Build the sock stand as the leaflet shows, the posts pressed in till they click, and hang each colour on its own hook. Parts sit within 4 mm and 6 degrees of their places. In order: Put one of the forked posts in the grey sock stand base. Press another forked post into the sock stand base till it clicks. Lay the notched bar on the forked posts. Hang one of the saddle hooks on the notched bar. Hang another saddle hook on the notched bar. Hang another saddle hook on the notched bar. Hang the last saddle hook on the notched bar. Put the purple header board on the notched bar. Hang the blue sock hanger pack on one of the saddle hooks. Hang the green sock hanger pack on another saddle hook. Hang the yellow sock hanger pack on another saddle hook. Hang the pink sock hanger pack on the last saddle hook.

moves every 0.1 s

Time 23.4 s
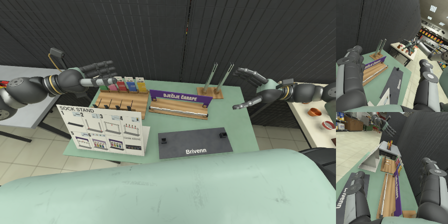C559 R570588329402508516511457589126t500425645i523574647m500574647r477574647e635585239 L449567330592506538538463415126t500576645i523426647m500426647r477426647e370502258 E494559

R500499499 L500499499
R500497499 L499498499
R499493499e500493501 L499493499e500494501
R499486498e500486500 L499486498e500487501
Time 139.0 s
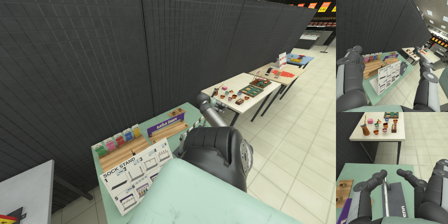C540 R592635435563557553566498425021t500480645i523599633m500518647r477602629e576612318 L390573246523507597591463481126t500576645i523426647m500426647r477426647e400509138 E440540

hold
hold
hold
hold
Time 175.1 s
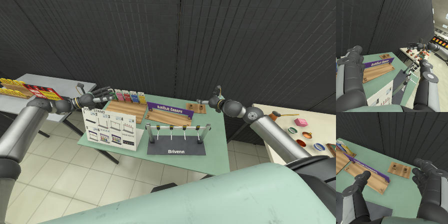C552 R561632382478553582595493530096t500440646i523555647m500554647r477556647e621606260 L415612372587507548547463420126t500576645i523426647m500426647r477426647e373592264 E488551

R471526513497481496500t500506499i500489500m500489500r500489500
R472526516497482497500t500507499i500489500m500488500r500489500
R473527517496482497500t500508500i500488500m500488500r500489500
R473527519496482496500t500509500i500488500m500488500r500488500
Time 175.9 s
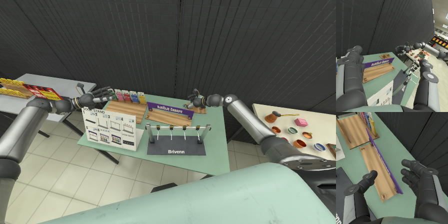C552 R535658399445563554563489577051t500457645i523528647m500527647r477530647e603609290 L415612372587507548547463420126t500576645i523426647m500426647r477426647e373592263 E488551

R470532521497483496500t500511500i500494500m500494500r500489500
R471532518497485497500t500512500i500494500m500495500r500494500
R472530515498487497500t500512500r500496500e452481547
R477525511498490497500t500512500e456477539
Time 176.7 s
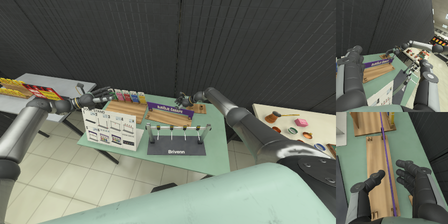C552 R517678409436570532536490593024t500475644i523517646m500517646r477517646e575599317 L415612372587507548547463420126t500576645i523426647m500426647r477426647e373592262 E488551

Rt500503500i500501500
Rt500501500i500500499m500500501r500499500
Rt500506499i500497499m500497500r500497499
Rt500501500i500501500m500500501r500501500
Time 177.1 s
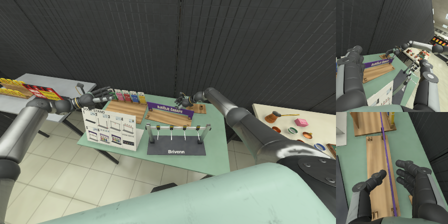C552 R516678409436570532536490593020t500479644i523517646m500517646r477516646e575599317 L415612372587507548547463420126t500576645i523426647m500426647r477426647e373592262 E488551

Rt500502500i500500501m500499500r500500499
R500498497i500502501m500502500r500502500
hold
hold
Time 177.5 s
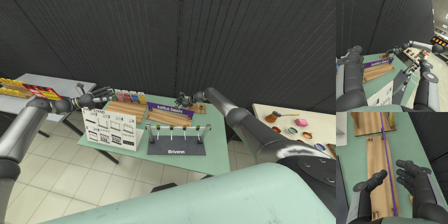C552 R516677409436570532536490593020t500480644i523518647m500518647r477518646e575599317 L415612372587507548547463420126t500576645i523426647m500426647r477426647e373592263 E488551

R493504498
R484509498500499501500
R480513499
R482513501500500501500
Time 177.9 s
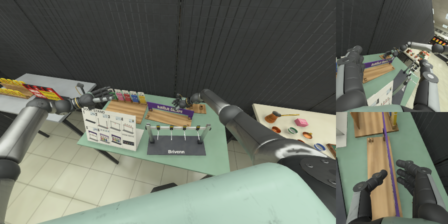C552 R509683410435569531535491593021t500480644i523518647m500519647r477518646e567598320 L415612372587507548547463420126t500576645i523426647m500426647r477426647e373592263 E488551

R485512500
R490507503501501499500
R493508502501501499500
R491509500
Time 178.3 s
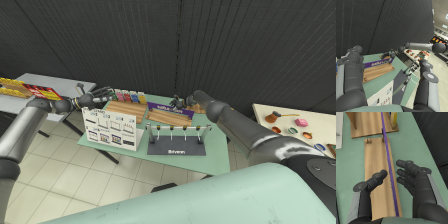C552 R504688412435569532536491593021t500480644i523518647m500519647r477518646e553594323 L415612372587507548547463420126t500576645i523426647m500426647r477426647e373592262 E488551

R490508499
R493504498501499500500
R497501497
hold
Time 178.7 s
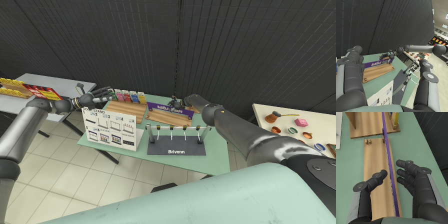C552 R501690412435569531535490593021t500480644i523518647m500519647r477518646e548597321 L415612372587507548547463420126t500576645i523426647m500426647r477426647e373592262 E488551

hold
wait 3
Rt500502501i500496500m500497500r500498501
Rt500504501i500494500m500495500r500496501
hold
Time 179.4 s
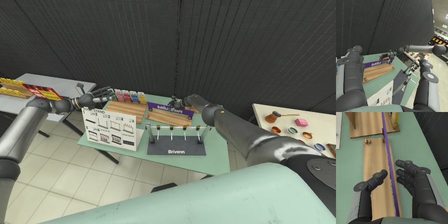C552 R501690412435569532535490593018t500481645i523516647m500517647r477517647e548597321 L415612372587507548547463420126t500576645i523426647m500426647r477426647e373592262 E488551

Rt500505500i500494500m500495500r500494500
Rt500506500i500494500m500495500r500494500
Rt500506500i500494500m500495500r500494500
Rt500506500i500494500m500495500r500494500
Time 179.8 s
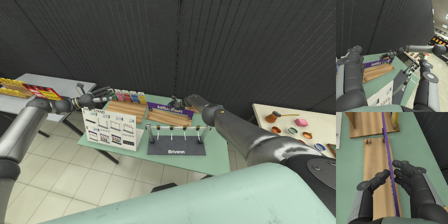C552 R501690412435569532535490593007t500487645i523509647m500511647r477511647e548597321 L415612372587507548547463420126t500576645i523426647m500426647r477426647e373592262 E488551

Rt500506500i500495500m500495500r500494500
Rt500500499i500499499m500495500r500495499
Rt500506497i500495498m500498499
Rt500518491i500489495m500493496r500491495
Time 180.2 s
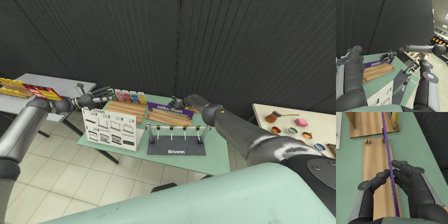C552 R501690412435569532535490593002t500488645i523507647m500507647r477507647e548597321 L415612372587507548547463420126t500576645i523426647m500426647r477426647e373592262 E488551

Rt500529484i500484493m500488494r500486493
R502495497500501500500t500531481i500483492m500486493r500484492
R503488497i500482491m500486493r500484492
R502482496
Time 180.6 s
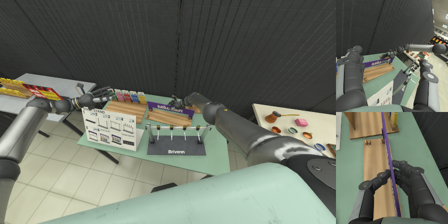C552 R502688413435569533536490593000t500490645i523507647m500507646r477506647e549596322 L415612372587507548547463420126t500576645i523426647m500426647r477426647e373592262 E488551

R500480493499500500500m500485493e517491506
R499478492499499500500e530499501
R501475494e534504497
R502473495500499501500e530504496
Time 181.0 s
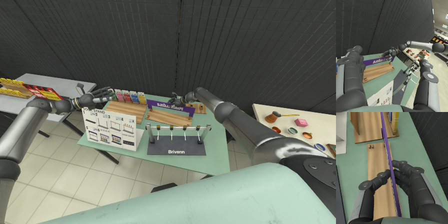C552 R502679412435569532535490593000t500490645i523507647m500507646r477507647e562595322 L415612372587507548547463420126t500576645i523426647m500426647r477426647e373592262 E488551

R501469490500498501500e530504495
R501458485500497500500e536504491
R503452479500497500500e538501490
R504450474500496501500e537498490
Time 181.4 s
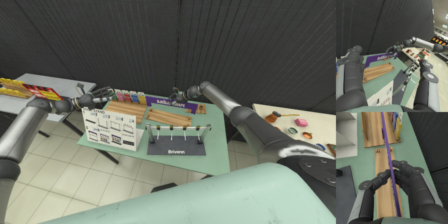C552 R503661405435570530532490594000t500490645i523507647m500507646r477507647e579598317 L415612372587507548547463420126t500576645i523426647m500426647r477426647e373592262 E488551

R504454469500496501500e533496489
R505456466500496501500
R505460464499495501500
R506460462499495500500
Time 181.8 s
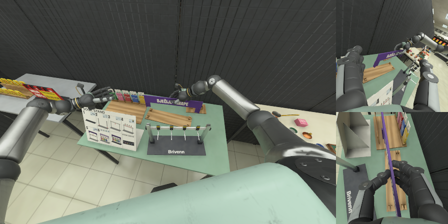C552 R506643390433570526526490596000t500490645i523507647m500507646r477507647e594596310 L415612372587507548547463420126t500576645i523426647m500426647r477426647e373592263 E488551

R506461461500495500500
R506464459500495501500
R507466458499496501500
R508468457499496501500
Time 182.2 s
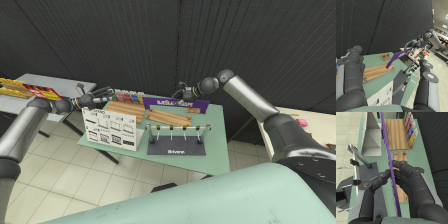C552 R509628373432570522521490597000t500490645i523507647m500507646r477507647e606593304 L415612372587507548547463420126t500576645i523426647m500426647r477426647e373592263 E488551

R508469455500495501500
R507471454500495500500
R508475453499495500500
R508480452499496501500r500483491e524483482
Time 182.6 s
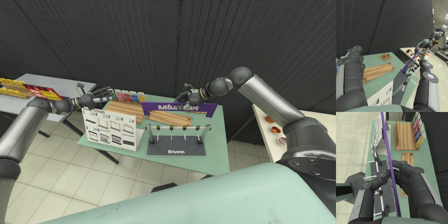C552 R513617353431570518515489598000t500490645i523507647m500507646r477507647e617587297 L415612372587507548547463420126t500576645i523426647m500426647r477426647e373592263 E488551

R507490459499496501500
R505502469
R503508482500498500500
R502506492500498500500
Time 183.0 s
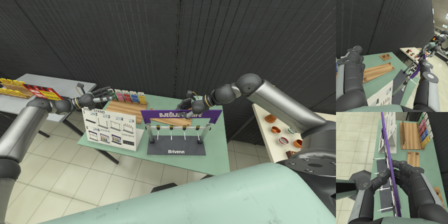C552 R515618342430570516512490599000t500490645i523507647m500507646r477507647e624583289 L415612372587507548547463420126t500576645i523426647m500426647r477426647e373592263 E488551

hold
R500499499
hold
hold
